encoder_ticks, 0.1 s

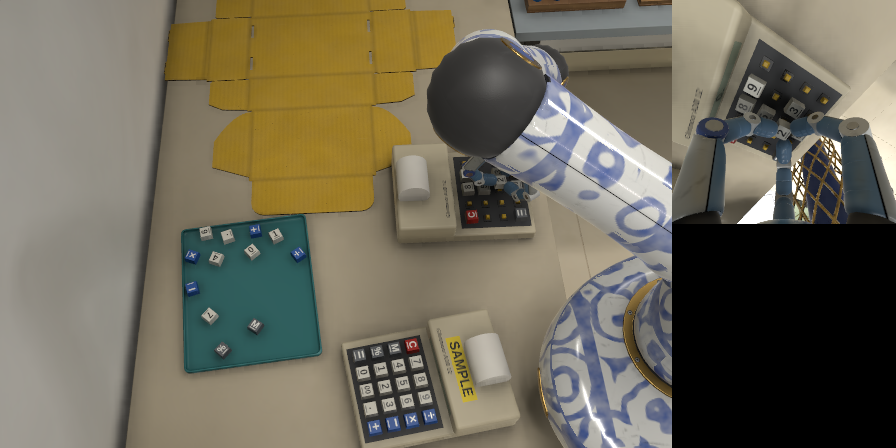R joints 15 57 -57 129 80 46 49, 213 -310 46, 1 0 -100, -100 -1 -1, 17, tips 0 -16 132, 14 8 133, -14 8 132. Torso joints 592. Base. Camera 453 251 974, 2 -48 -88, -100 4 -4
2218,2697,1400,3520,2958,2569,2608,17,0,-16,132,14,8,133,-14,8,132,592,0,0,2048

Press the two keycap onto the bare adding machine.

2227,2706,1413,3519,2975,2563,2601,2,0,-13,130,8,5,128,-8,5,129,592,0,0,2048
